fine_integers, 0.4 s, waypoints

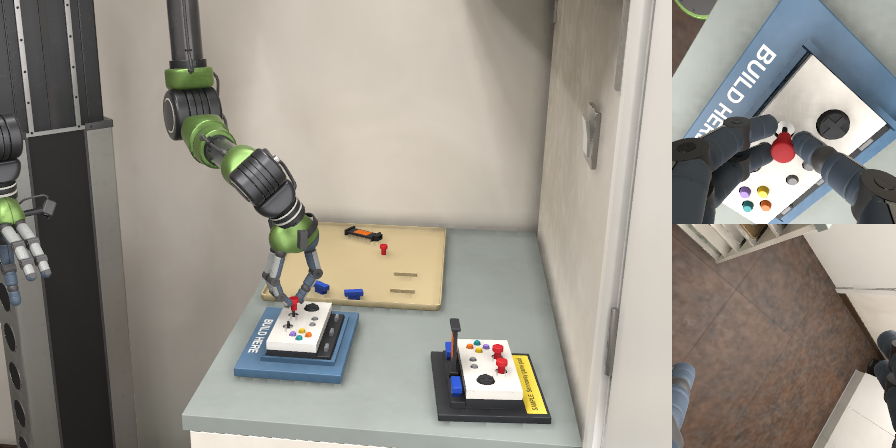R 310 -221 1003, 58 0 -82, 82 0 58, 126, tips 0 -75 146, 12 74 147, -12 74 147. L 456 197 916, -1 -5 -100, 23 97 -5, 10, tips 0 14 146, 12 -13 146, -12 -13 147. Base. Camera 1600 -653 1534, -73 61 -32, 64 77 0
30992,-22142,100303,18714,18648,5910,12610,0,-7486,14558,1152,7370,14671,-1152,7370,14671,45643,19683,91644,-3647,-31160,750,1046,0,1434,14584,1152,-1315,14645,-1151,-1330,14719,0,0,0

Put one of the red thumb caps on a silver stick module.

30995,-22126,100309,18711,18648,5908,12610,0,-7483,14560,1151,7360,14675,-1152,7360,14675,45612,19711,90681,-3789,-31181,635,0,0,956,14439,1151,-1304,14649,-1152,-469,14402,-3,-3,0
